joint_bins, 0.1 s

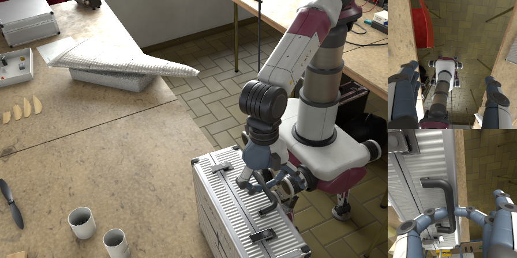R joints 104 14 -55 62 -117 62 28, 549 -601 283, 10 -1 -99, 8 100 0, 9, tips 0 -17 129, 23 84 142, 0 9 130, -23 84 142. L joints 113 4 87 84 113 91 -11, 455 -73 487, 0 0 -100, 0 -100 0, 126, tips 0 76 145, 23 -74 147, 0 -74 147, -23 -74 147. Torso joints 338. Camera 1023 -926 948, -72 26 -64, 40 91 -9

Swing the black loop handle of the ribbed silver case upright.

129 129 126 125 127 131 129 0 128 128 128 128 125 129 128 128 128 128 125 129 128 128 128 128 128 128 128 255 128 128 128 128 128 128 128 128 128 128 128 128 128
